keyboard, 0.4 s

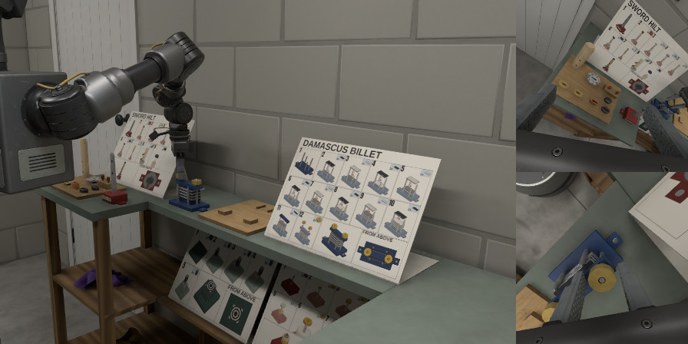R -258 386 1616, 0 100 0, -25 0 97, 41. L -837 131 1723, 60 64 48, 79 -36 -50, 110. Base. Camera 1306, 0 23 97, 100 -1 0

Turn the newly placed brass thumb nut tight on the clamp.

R> s1 x40
